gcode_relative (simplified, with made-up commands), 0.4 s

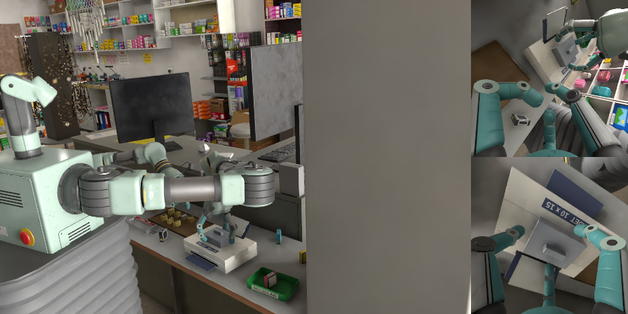R 408 -310 72, -1 0 -100, 33 94 -1, 89, tips 0 -52 146, 46 25 146, -46 26 146. L 462 -147 130, -23 -67 -70, -22 -67 71, 10, tips 0 0 146, 16 -9 108, -17 -10 108. Base. Camera -584 -924 699, 84 45 -30, 45 -89 -7

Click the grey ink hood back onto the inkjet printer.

T1 G91 G1 X-20.7 Y-7.1 Z58.4 A0.0 B0.0 C0.0 S94.8
T1 M100 (index) -1.3 -0.1 0.1
T1 M100 (middle) 0.6 -1.1 0.1
T2 G91 G1 X0.0 Y0.0 Z0.0 A0.0 B0.0 C0.0 S9.8
